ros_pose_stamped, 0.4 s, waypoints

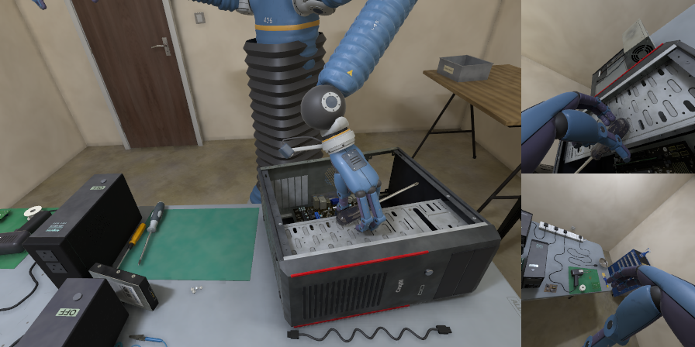R 870 12 627, 0 0 -100, 100 0 0, 116, tips 15 -27 139, 23 111 142, 6 111 142, -11 112 137. L 651 855 182, -12 -1 -99, -22 -98 3, 52, tips 15 -7 144, 23 -74 142, 6 -75 142, -9 -32 71. Camera 1057 1096 598, -50 -67 -55, -76 64 -9
right_pose: {position: {x: 0.8697, y: 0.0121, z: 0.6270}, orientation: {x: -0.707, y: -0.707, z: 0.002, w: 0.000}}
right_gripper: {position: 0.1162}
right_thumb: {thumb_x: 0.0150, thumb_y: -0.0270, thumb_z: 0.1387}
right_index: {index_x: 0.0230, index_y: 0.1107, index_z: 0.1422}
right_middle: {middle_x: 0.0061, middle_y: 0.1110, middle_z: 0.1421}
right_ring: {ring_x: -0.0106, ring_y: 0.1115, ring_z: 0.1375}
left_pose: {position: {x: 0.6509, y: 0.8554, z: 0.1818}, orientation: {x: 0.992, y: -0.109, z: -0.061, w: 0.011}}
left_gripper: {position: 0.0522}
left_thumb: {thumb_x: 0.0149, thumb_y: -0.0075, thumb_z: 0.1438}
left_index: {index_x: 0.0233, index_y: -0.0744, index_z: 0.1420}
left_middle: {middle_x: 0.0065, middle_y: -0.0749, middle_z: 0.1420}
left_ring: {ring_x: -0.0089, ring_y: -0.0316, ring_z: 0.0707}

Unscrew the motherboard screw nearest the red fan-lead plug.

right_pose: {position: {x: 0.8700, y: 0.0124, z: 0.6268}, orientation: {x: -0.707, y: -0.707, z: 0.002, w: 0.001}}
left_pose: {position: {x: 0.6513, y: 0.8582, z: 0.1819}, orientation: {x: 0.992, y: -0.110, z: -0.061, w: 0.011}}
left_gripper: {position: 0.0500}
left_thumb: {thumb_x: 0.0149, thumb_y: -0.0095, thumb_z: 0.1438}
left_index: {index_x: 0.0235, index_y: -0.0740, index_z: 0.1422}
left_middle: {middle_x: 0.0065, middle_y: -0.0729, middle_z: 0.1420}
left_ring: {ring_x: -0.0088, ring_y: -0.0316, ring_z: 0.0710}
